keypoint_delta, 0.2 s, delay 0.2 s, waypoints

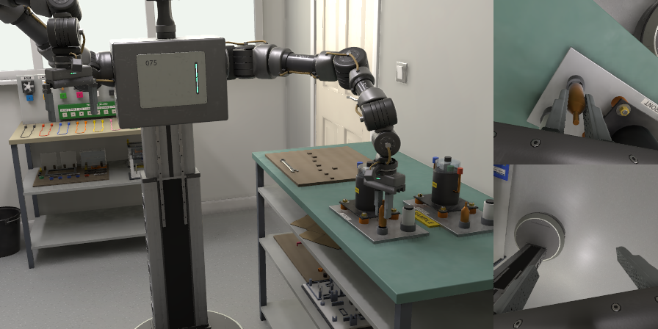R -464 274 1482, 0 100 0, -70 0 -71, 110. L 370 592 1521, 0 100 0, -59 0 81, 21. Base. Camera 666, -1 28 96, 100 3 0

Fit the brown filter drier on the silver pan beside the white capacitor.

R499500500501500499500500500 L501511500502499496496499505 B500500500
